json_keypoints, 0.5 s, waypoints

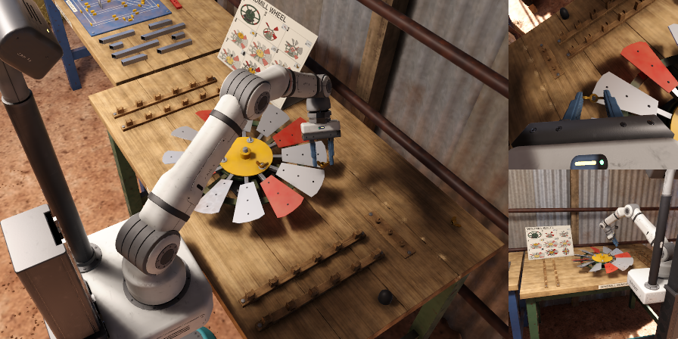R 648 114 133, -18 -55 -82, -89 45 -11, 38. Base. Camera -79 -660 1202, 36 58 -73, 86 -51 2
{"arm": {"points": [669.5, 179.5, 231.1, 674.0, 100.9, 136.0, 622.2, 127.1, 129.8]}, "base": [0.0, 0.0, 0.000]}

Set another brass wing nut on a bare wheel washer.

{"arm": {"points": [562.3, 352.6, 243.2, 589.9, 281.3, 147.5, 541.5, 285.8, 142.7]}, "base": [0.1, 0.0, 0.000]}
